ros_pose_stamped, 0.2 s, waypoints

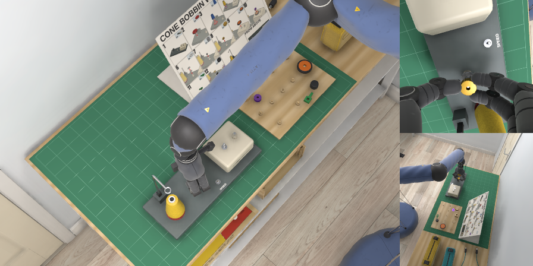R 867 23 913, 0 0 -100, -72 69 0, 12, tips 0 -18 159, 15 17 160, -15 16 161. Base. Camera 603 506 2366, 18 -39 -90, -95 -30 -6
pose: {position: {x: 0.8673, y: 0.0233, z: 0.9126}, orientation: {x: -0.391, y: 0.920, z: 0.001, w: 0.002}}
gripper: {position: 0.0121}
thumb: {thumb_x: 0.0000, thumb_y: -0.0183, thumb_z: 0.1588}
index: {index_x: 0.0152, index_y: 0.0167, index_z: 0.1600}
middle: {middle_x: -0.0152, middle_y: 0.0159, middle_z: 0.1606}
base: {forward: 0.0000, left: 0.0000, turn_left: 0.000}

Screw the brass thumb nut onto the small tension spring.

pose: {position: {x: 0.8653, y: 0.0248, z: 0.9132}, orientation: {x: 0.007, y: 1.000, z: 0.002, w: 0.002}}
gripper: {position: 0.0000}
thumb: {thumb_x: 0.0000, thumb_y: -0.0110, thumb_z: 0.1546}
index: {index_x: 0.0152, index_y: 0.0125, index_z: 0.1580}
middle: {middle_x: -0.0152, middle_y: 0.0082, middle_z: 0.1571}
